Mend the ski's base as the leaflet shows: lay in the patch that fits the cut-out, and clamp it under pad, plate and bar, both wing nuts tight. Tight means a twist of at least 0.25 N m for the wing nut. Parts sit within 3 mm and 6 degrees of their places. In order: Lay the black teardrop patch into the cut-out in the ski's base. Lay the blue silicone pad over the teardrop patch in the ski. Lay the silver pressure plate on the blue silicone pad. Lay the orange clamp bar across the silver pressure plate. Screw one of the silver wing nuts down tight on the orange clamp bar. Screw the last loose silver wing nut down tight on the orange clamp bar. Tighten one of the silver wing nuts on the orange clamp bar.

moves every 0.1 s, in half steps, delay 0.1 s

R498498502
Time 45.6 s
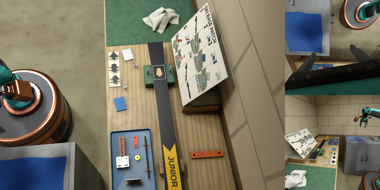C563 R368728346500600500466500594110

B503497505
B510489518
B519479536
B528469552
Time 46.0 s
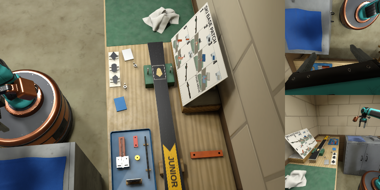C563 R377727348500600500462500592110

B535463563
B539459570
B539460570
B536463564
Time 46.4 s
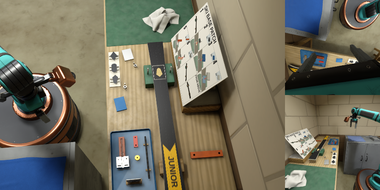C563 R415728359500600500445500584110

B529469553
B520478538
B510489520
hold
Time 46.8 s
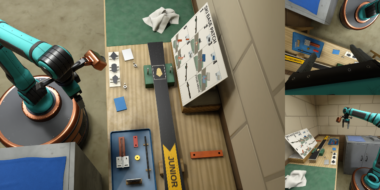C563 R436728369499600500436500577110

hold
hold
hold
hold
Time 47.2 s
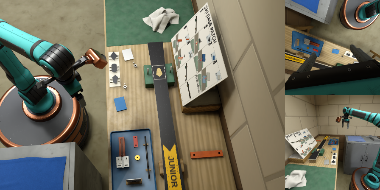C563 R436728369500600500436500577110

hold
R504516517500494500460
R513536536500488500460
R525566565500480500460
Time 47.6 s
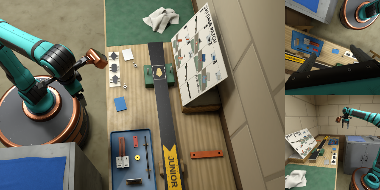C563 R437730371500600500434500575110

R534586587500474500500
R539602601500470498500
R542610609500466498500
R544614610500466498460
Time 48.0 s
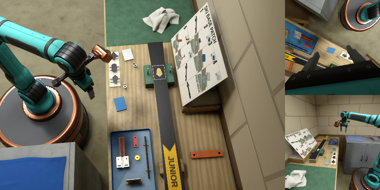C563 R443745385499600499424500565070

R545614612502466498475
R545614612502466498500
R545614612502466498500
R545614612502466498500
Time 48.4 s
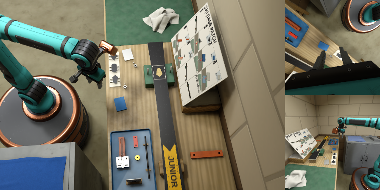C563 R450763403499600499413500549045

R545616612502466498500
R544616610502466498500
R542616607502466498500
R539612601502468498500
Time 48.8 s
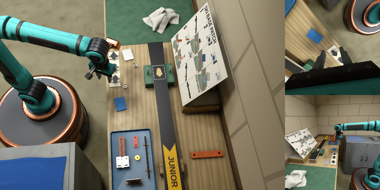C563 R457781420499600499405500533045

R534606589502472498500
R527594571502478498500
R519578553500484498500
R511556533
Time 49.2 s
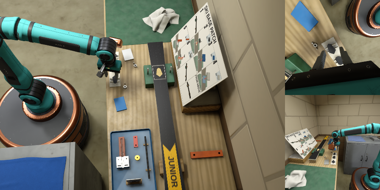C563 R463799433500600500402500519045

R504536517
hold
hold
hold
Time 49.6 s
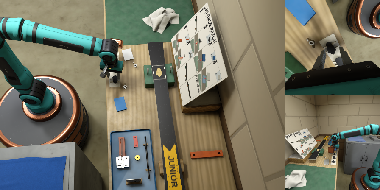C563 R463802434500600500402500518045

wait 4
R496496501
hold
hold
R500512502
R503526503
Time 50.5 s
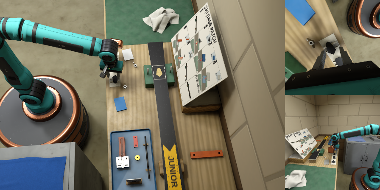C563 R463802434500600500402500518045

R503530503
R502524502
hold
hold
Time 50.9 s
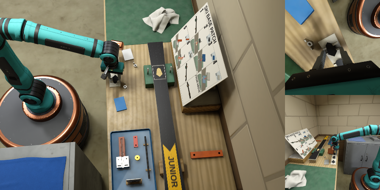C563 R464807435500600500402500518045

hold
R498498500500500500483
hold
hold
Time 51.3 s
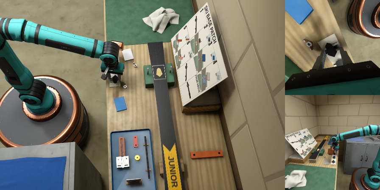C563 R464806435500600500402500518028

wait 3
R498482500
R498466500
R498460500
R496468501500498500517
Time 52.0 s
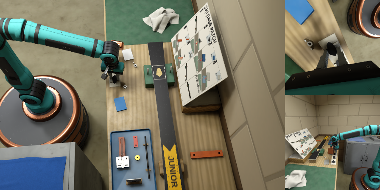C563 R464804435500600500402500518028

R496486501
R498498502
hold
R498500500
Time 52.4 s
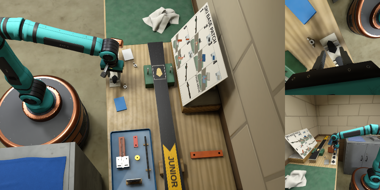C563 R464802435500600500401500517045

hold
hold
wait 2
R498514500
R496528499
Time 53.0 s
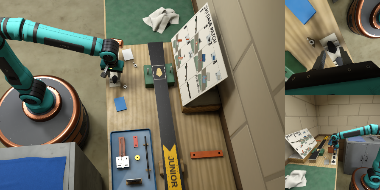C563 R464802435500600500401500517045

R496532499
R496524501
hold
hold
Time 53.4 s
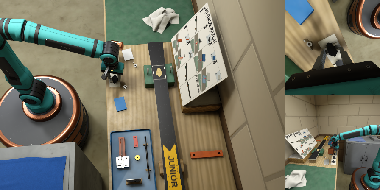C563 R463807435500600500401500517045

hold
R498500500500502500483
hold
hold
hold
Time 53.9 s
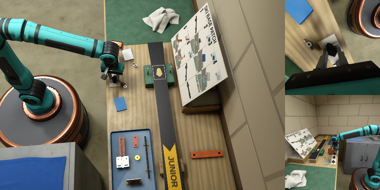C563 R463807435500600500402500518031

hold
R498500500500500500497
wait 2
R496492499500518500500
R494482499500540500500
R490470498500568500500
R488460497500588498500
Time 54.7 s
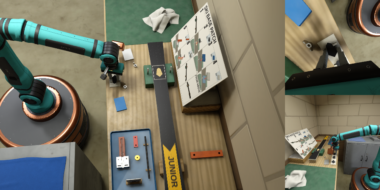C563 R463806435500600500404500529031

R487456495500600498500
R489454495500606500500
R493454494500606500500
R499452496500606500500
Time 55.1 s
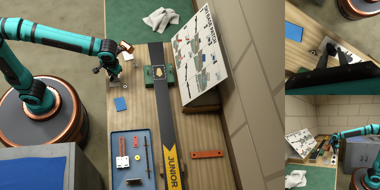C563 R462800434500600500432500574031

R511452498498606500500
R521454498498608500500
R535454499498608500500
R547454500500608500500
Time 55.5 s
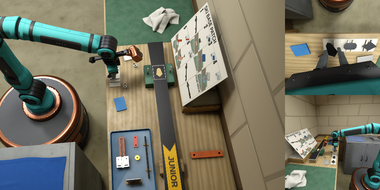C563 R464792433500600500484500599031

R565454502500606500500
R583454504500606500500
R603454504498606500500
R623454506498608500500
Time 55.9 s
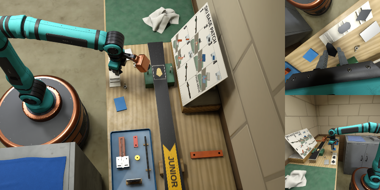C563 R474786434500600500541500591031

R638454506498608500500
R650456508500608498500
R654462509500606498500
R654474509500604498500
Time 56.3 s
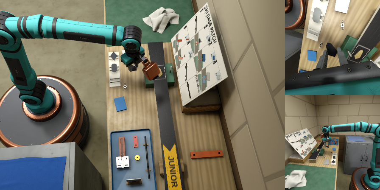C563 R499778435500600500589500546031

R641498508500598500500
R625526507500586500500
R593554506500566500500
R563570503500544500500
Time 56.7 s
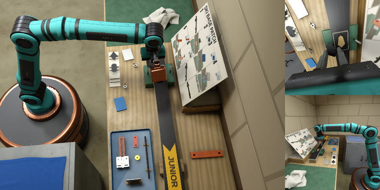C563 R518779436500600500600500503031

R532564503
R512550501
R502530500
R498518500
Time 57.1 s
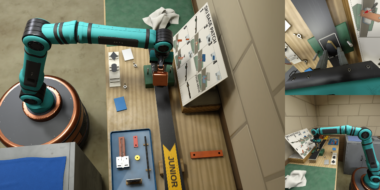C563 R525789436499600500599501489031

hold
hold
hold
R498498502500502498500
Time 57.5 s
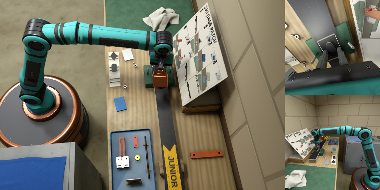C563 R525791436499600500599501489031

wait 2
R496496499500500500500
hold
R496498499
R494504499
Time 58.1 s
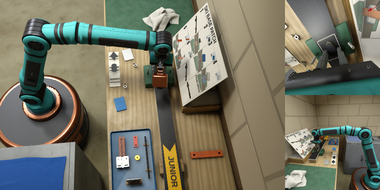C563 R525791436500600500599500488031

R495514497
R493516496
R495516497
R496512499
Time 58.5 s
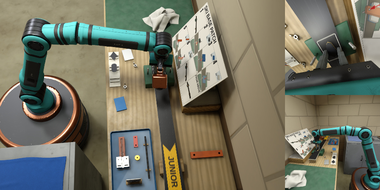C563 R524793436500600500599500488031

hold
R498502500
R498500500500500500506
hold
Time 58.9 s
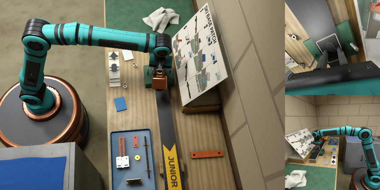C563 R524795436500600500599500488031

hold
hold
R496498499500500500487
hold
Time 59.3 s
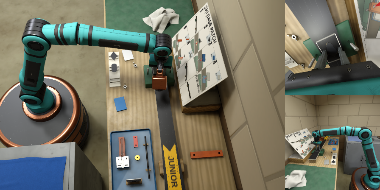C563 R524795436500600500599500488028

hold
hold
R498498502
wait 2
R496472499
R494444499498496500500
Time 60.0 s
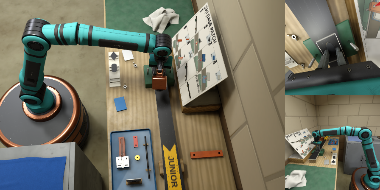C563 R524794436500600500599500488023

R484404490494488501500
R470382479490474500540
R445388459482452498540
R425414443474430496540
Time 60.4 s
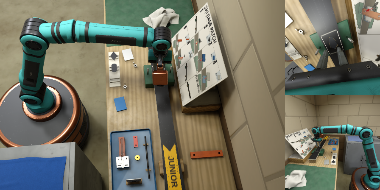C563 R521779433500600495600500500051

R409456431468416495540
R403494428465408490522
R403524428466406486500
R405540428469404481500
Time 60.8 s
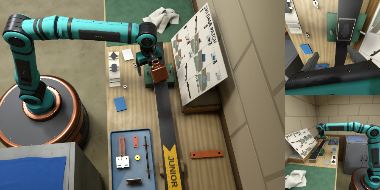C563 R507775422510598481589500546092

R407548430472404478500
R406552432475406474500
R409550437478408471500
R412548442482412469500
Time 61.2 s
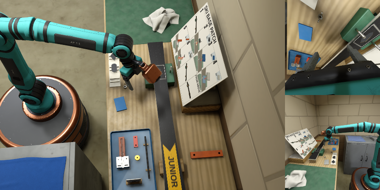C563 R493783411533592479554500584092

R421544450488420471500
R428542456492428472500
R435538459495436474500
R439538462497438475500
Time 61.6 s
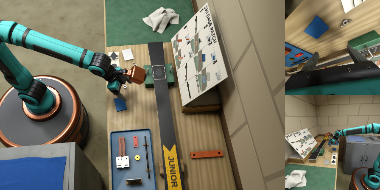C563 R482791404553585492515499599092

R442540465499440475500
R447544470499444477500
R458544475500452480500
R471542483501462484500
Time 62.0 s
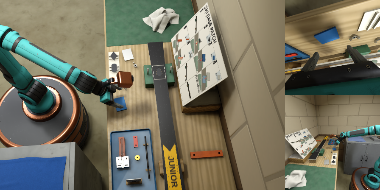C563 R473798399563577510484500599092

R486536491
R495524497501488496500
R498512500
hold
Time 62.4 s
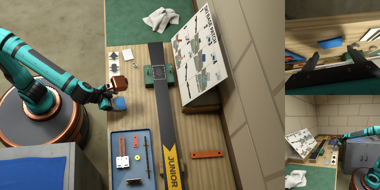C563 R472803397564575517474500597092

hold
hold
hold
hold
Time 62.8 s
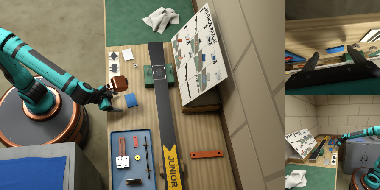C563 R472803397564575517474500597092

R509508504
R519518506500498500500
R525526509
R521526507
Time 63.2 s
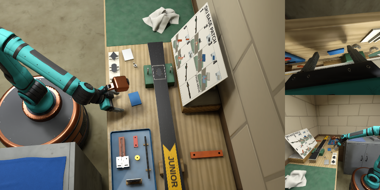C563 R474805398564575517474500596092

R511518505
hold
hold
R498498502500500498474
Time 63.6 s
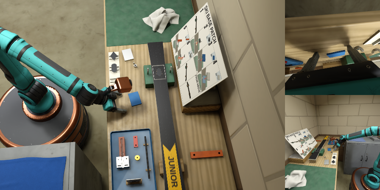C563 R476808399564575518473500596092

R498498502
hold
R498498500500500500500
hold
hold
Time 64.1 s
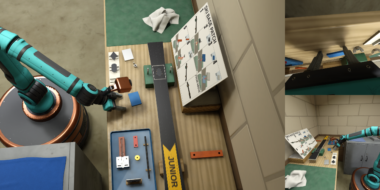C563 R476808399564575518473500596066

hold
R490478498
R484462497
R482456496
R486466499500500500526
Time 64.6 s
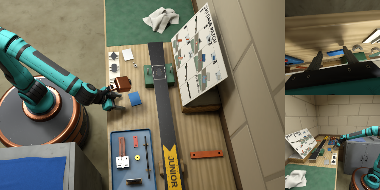C563 R475804398564575518473500596066

R492484498
R498496500
R500502500
hold
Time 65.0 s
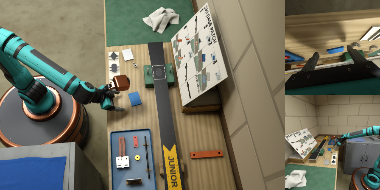C563 R474803398564575518473500596092

hold
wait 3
R515490507500500498500
R535482516501498496500
R564478526
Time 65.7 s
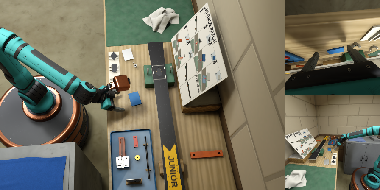C563 R475803399564575518473500596092

R579480534501498496500
R577492531501498496500
R562508526
R539512517
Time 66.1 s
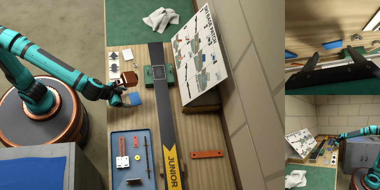C563 R487801403565574519472500596092

R521514509
hold
hold
hold
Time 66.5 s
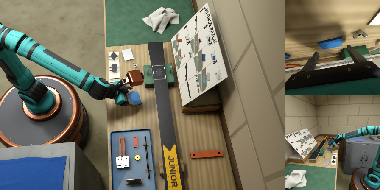C563 R491803405566573519472500596092

hold
R503510503
R509520504
R511528505
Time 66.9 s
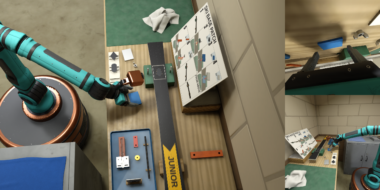C563 R492804405566573519472500596092

R509526504
R503518503
hold
hold
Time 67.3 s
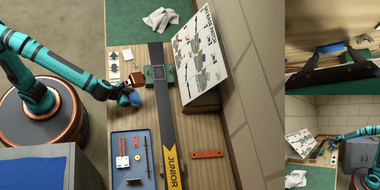C563 R493808406566573519472500596092

R498498500500500500474
R498496500
hold
hold
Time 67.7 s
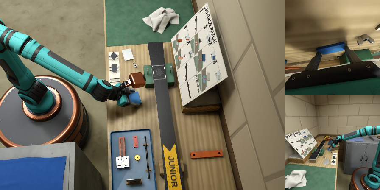C563 R493808406566573519472500596075

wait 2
R500472502
R503442505
R515404518500502498500
R528380531500506498500
